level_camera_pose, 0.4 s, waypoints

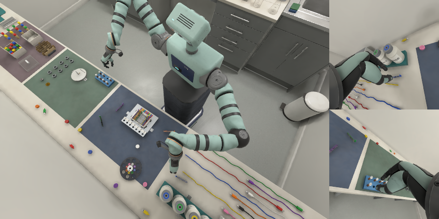R -397 819 669, 0 100 0, -89 0 -46, 8, tips 12 24 105, 13 53 105, 5 36 63. L 23 815 19, 0 100 1, -3 -1 100, 8, tips 13 -25 105, 13 -54 105, 6 -36 63. Base. Camera 1012, -2 92 38, 100 2 0
R401705417500600500411500454008t500500500i500500500m500500500 L506704255500600501497499600008t500500500i500500500m500500500 B500500500

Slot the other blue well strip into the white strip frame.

Rt500501500m500500499 L511713245500600500453500588007
